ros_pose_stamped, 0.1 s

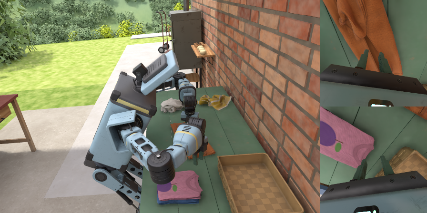R 402 -296 920, 2 -1 -100, 69 72 1, 40. L 410 88 864, 0 1 -100, 93 -36 0, 30. Base. Camera 262 -1241 1717, -3 89 -45, 100 -2 -9
right_pose: {position: {x: 0.4022, y: -0.2960, z: 0.9203}, orientation: {x: 0.372, y: 0.928, z: 0.000, w: 0.009}}
right_gripper: {position: 0.0401}
left_pose: {position: {x: 0.4104, y: 0.0878, z: 0.8641}, orientation: {x: -0.823, y: -0.567, z: -0.005, w: 0.004}}
left_gripper: {position: 0.0300}
base: {forward: 0.0000, left: 0.0000, turn_left: 0.000}

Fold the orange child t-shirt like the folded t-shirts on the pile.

right_pose: {position: {x: 0.3971, y: -0.2830, z: 0.9163}, orientation: {x: 0.329, y: 0.944, z: 0.000, w: 0.020}}
left_pose: {position: {x: 0.4271, y: 0.0678, z: 0.8687}, orientation: {x: -0.851, y: -0.525, z: 0.000, w: 0.005}}
left_gripper: {position: 0.0330}
base: {forward: 0.0000, left: 0.0001, turn_left: 0.000}
